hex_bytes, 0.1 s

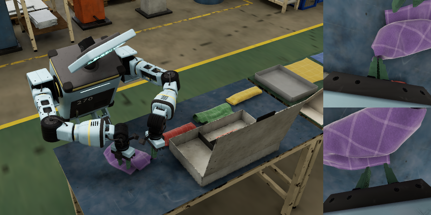R -193 1227 1149, 0 100 0, 85 0 -53, 38. L -49 1211 1198, -8 100 -5, -52 0 86, 3. Base. Camera 1272, -1 61 80, 100 1 0

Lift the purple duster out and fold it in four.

80781784B801801817A77800800800800800800F32800800800
